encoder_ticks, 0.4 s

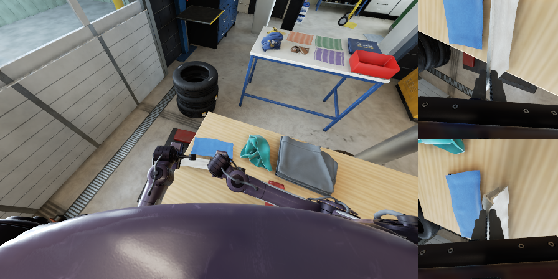R joints 13 29 -66 112 18 -86 -29, 392 -53 927, 41 -9 -91, -89 18 -42, 4. L joints -19 3 -15 116 11 -72 81, 430 140 929, 41 -8 -91, -89 18 -42, 6. Torso joints 884. Base. Head 0 58. Camera 122 0 1580, 53 0 -85, 0 -100 0
2195,2373,1300,3325,2256,1069,1718,4,1835,2077,1880,3368,2179,1227,2972,6,884,0,0,2048,2049,2707

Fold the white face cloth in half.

2198,2374,1296,3325,2256,1069,1720,0,1834,2079,1879,3369,2180,1228,2973,7,884,0,0,2048,2049,2707
